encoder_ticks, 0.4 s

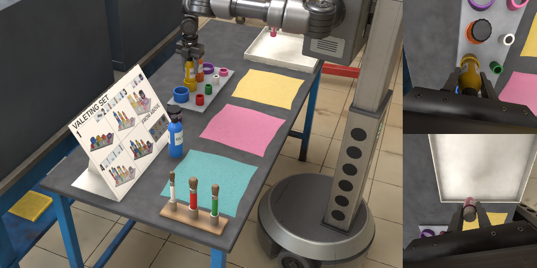R joints 106 39 -122 127 -65 -3 -117, 419 -270 172, 0 0 -100, -94 -34 0, 28. L joints 93 15 -119 74 -63 11 63, 601 180 115, 0 0 -100, -100 -5 0, 43. Torso joints 803. Base. Camera -335 1678 1110, 40 -69 -60, -86 -51 0
3251,2492,662,3488,1306,2019,721,28,3111,2216,692,2888,1327,2172,2769,43,803,0,0,2048

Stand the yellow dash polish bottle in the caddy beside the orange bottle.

3251,2493,662,3489,1306,2019,722,23,3098,2214,689,2879,1335,2166,2765,37,803,0,0,2048
